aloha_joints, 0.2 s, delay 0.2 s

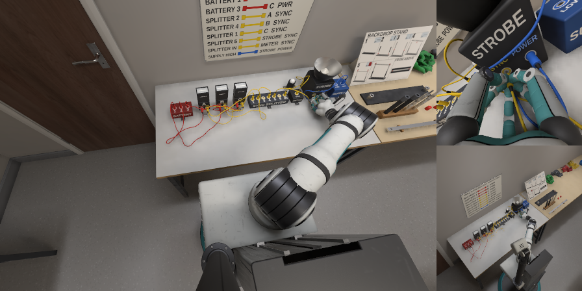R joints 57 87 56 107 55 38, 640 -537 802, 95 -2 -31, -31 1 -95, 6, tips 0 -10 142, 10 -4 141, 8 9 142, -7 8 142, -9 -3 142. Torso joints 734. Base. Camera 4 173 1659, 44 -7 -90, -17 -99 0
[1.000, 1.518, 0.973, 1.859, 0.965, 0.658, 0.04, 0.000, -0.010, 0.142, 0.010, -0.004, 0.141, 0.008, 0.009, 0.142, -0.007, 0.008, 0.142, -0.009, -0.003, 0.142, 0.734, 0.000, 0.000, 0.000]

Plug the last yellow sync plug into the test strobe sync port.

[0.994, 1.529, 0.951, 1.858, 0.957, 0.669, 0.11, 0.000, 0.009, 0.127, -0.019, 0.007, 0.116, -0.012, -0.016, 0.115, 0.013, -0.017, 0.115, 0.019, 0.007, 0.116, 0.734, 0.000, 0.000, 0.000]
